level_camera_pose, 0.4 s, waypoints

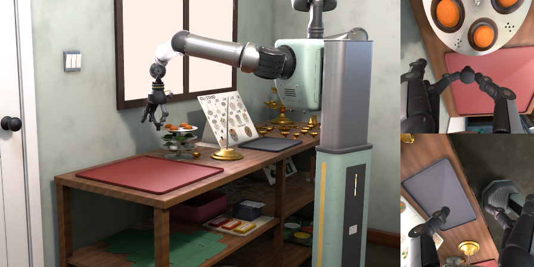R 514 331 2612, 1 100 0, 58 -1 -81, 69, tips 0 -44 145, 23 102 129, 0 43 146, -23 100 131. L -191 348 2286, 0 100 1, 72 1 -70, 24, tips 0 22 145, 23 -81 144, 0 -19 146, -23 -84 143. Base. Camera 532, 0 17 98, 100 0 0
R628583903501600500558499419069t500500500i500500500m500500500r500500500 L452587821500600501572501430024t500500500i500500500m500500500r500500500 B500500500

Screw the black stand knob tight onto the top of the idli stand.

R629583903501600499558499419069m500500501r500503497 L471580838501600501571500430009t500484494i500504501m500524490r500495497
